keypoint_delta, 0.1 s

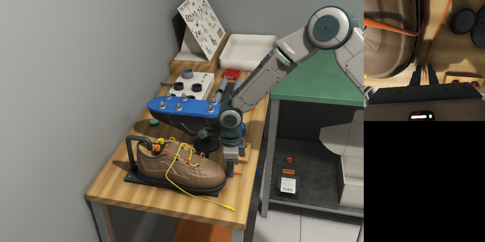R 110 774 866, 1 100 0, 12 0 99, 18. Camera 786, -4 55 84, 100 6 0

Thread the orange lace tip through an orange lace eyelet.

R500501500502500512499500488
